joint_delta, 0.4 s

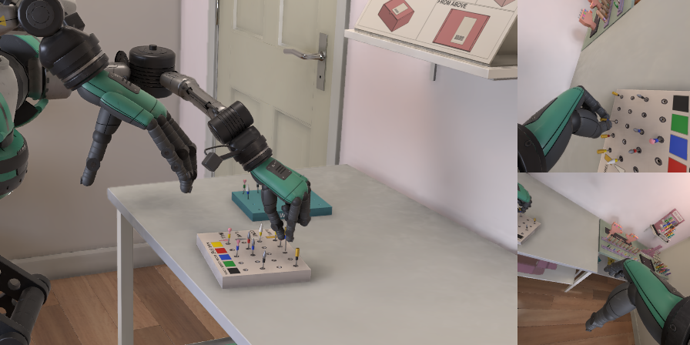R joints 69 130 -32 123 119 -65 9, 370 -418 294, 0 0 -100, 100 0 0, 96, tips 15 -12 123, 21 106 124, 4 106 125, -13 107 122, -28 104 102. L joints 103 28 -95 95 55 -61 42, 606 2 59, 13 16 -98, -84 54 -2, 0, tips 15 -36 125, 17 -52 126, 7 -44 72, -10 -40 65, -21 -39 58. Torso joints 161. Camera 438 -1421 614, 8 95 -30, 100 -7 4

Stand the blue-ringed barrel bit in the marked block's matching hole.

L487496495491492508500500t500496499i500498500m500500500r500500500l500500500
